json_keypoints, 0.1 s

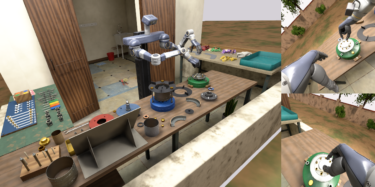R 532 249 195, -6 39 -92, 96 29 6, 11, tips 15 28 125, 15 65 126, 7 44 74, -9 40 66, -21 39 60. L 372 412 292, 0 0 -100, -100 9 0, 96, tips 15 12 123, 21 -106 124, 4 -106 125, -13 -107 122, -28 -104 102. Base. Camera 1550 -1107 782, -75 46 -47, 56 82 -9
{"right": {"points": [538.6, 201.8, 304.9, 517.2, 244.6, 193.8, 546.7, 253.4, 195.8], "thumb": [15.0, 28.3, 124.7], "index": [14.9, 64.7, 125.9], "middle": [6.6, 43.6, 74.1], "ring": [-9.5, 40.0, 66.0], "little": [-21.5, 39.2, 59.6]}, "left": {"points": [372.3, 412.6, 411.9, 314.0, 417.4, 292.2, 429.5, 406.7, 291.7], "thumb": [15.1, 12.0, 123.1], "index": [21.1, -105.7, 124.2], "middle": [4.0, -106.2, 125.3], "ring": [-12.5, -106.9, 121.5], "little": [-28.1, -104.4, 102.2]}, "base": [0.0, 0.0, 0.000]}

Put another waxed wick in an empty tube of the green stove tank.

{"right": {"points": [550.0, 175.0, 289.2, 520.8, 233.7, 187.5, 550.5, 242.6, 188.8], "index": [14.6, 65.0, 125.9], "middle": [6.6, 43.1, 74.1], "ring": [-9.5, 40.0, 66.1], "little": [-21.3, 39.2, 59.4]}, "left": {"points": [372.5, 412.1, 411.9, 314.1, 417.1, 292.2, 429.6, 406.4, 291.6]}, "base": [0.0, 0.1, 0.000]}
